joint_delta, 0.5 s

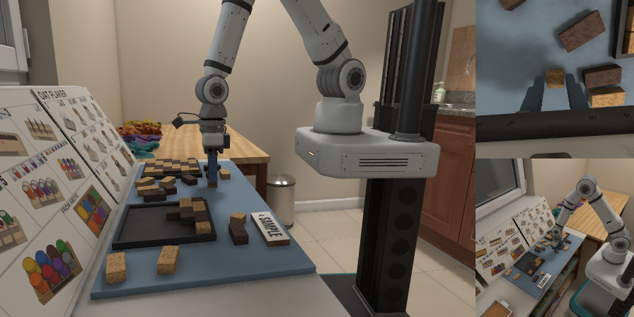R joints -22 35 126 0 19 16, 448 154 41, 0 0 -100, 9 -100 0, 31. Torso joints 488. Camera 432 945 278, -6 -97 -23, -100 6 1

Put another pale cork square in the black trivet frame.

R500509498500493503469
